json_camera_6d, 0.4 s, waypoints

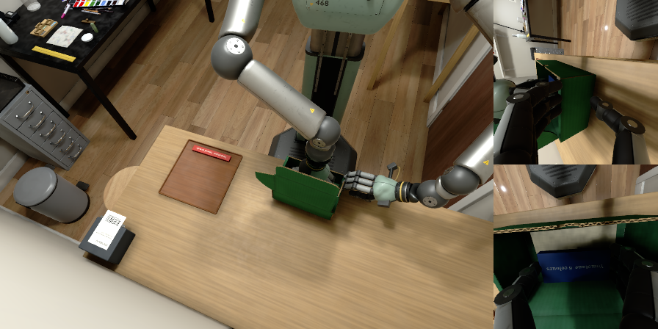R 213 67 968, 7 48 87, 90 34 -26, 104, tips 0 -63 145, 23 59 147, 0 59 146, -23 58 146. L 338 77 940, -70 -1 71, 57 58 58, 43, tips 0 31 145, 23 -29 146, 0 -29 146, -23 -29 147. Base. Camera 1774, -9 -47 -88
{"right": {"position": [0.213, 0.067, 0.968], "rotation": [0.422, -0.808, 0.411, 0.904, 0.339, -0.262], "gripper": 0.104, "thumb": [0.000, -0.063, 0.145], "index": [0.023, 0.059, 0.147], "middle": [0.000, 0.059, 0.146], "ring": [-0.023, 0.058, 0.146]}, "left": {"position": [0.338, 0.077, 0.940], "rotation": [0.419, -0.813, 0.404, 0.574, 0.582, 0.576], "gripper": 0.043, "thumb": [0.000, 0.031, 0.145], "index": [0.023, -0.029, 0.146], "middle": [0.000, -0.029, 0.146], "ring": [-0.023, -0.029, 0.147]}, "base": [0.000, 0.000, 0.000]}

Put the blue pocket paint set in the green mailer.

{"right": {"position": [0.216, 0.080, 0.991], "rotation": [0.421, -0.807, 0.414, 0.904, 0.337, -0.263], "gripper": 0.089, "thumb": [0.000, -0.046, 0.147], "index": [0.023, 0.053, 0.148], "middle": [0.000, 0.048, 0.147], "ring": [-0.023, 0.046, 0.147]}, "left": {"position": [0.341, 0.080, 0.948], "rotation": [0.416, -0.818, 0.397, 0.594, 0.575, 0.562], "gripper": 0.028, "thumb": [0.000, 0.031, 0.144], "index": [0.023, -0.017, 0.145], "middle": [0.000, -0.020, 0.145], "ring": [-0.023, -0.024, 0.146]}, "base": [0.000, 0.000, 0.000]}
